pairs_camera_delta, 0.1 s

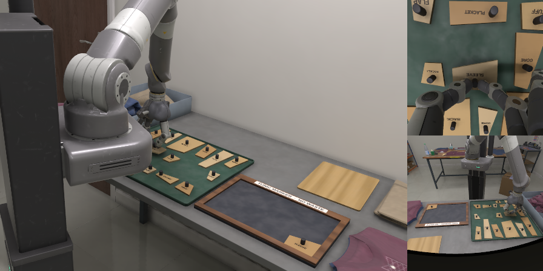R -189 23 1575, -9 91 41, -79 -32 52, 8, tips 0 -17 176, 30 108 170, 0 14 178, -30 108 170. Base. Camera 713, 8 -91 -40

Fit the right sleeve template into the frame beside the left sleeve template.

position x=+10 y=-12 z=-14 rotation rx=+0.0 ry=+0.0 rz=+0.1 grip=-8 thumb thumb_x=+0 thumb_y=+5 thumb_z=-2 index index_x=+0 index_y=+0 index_z=+0 middle middle_x=+0 middle_y=-9 middle_z=-3 ring ring_x=+0 ring_y=+0 ring_z=+0
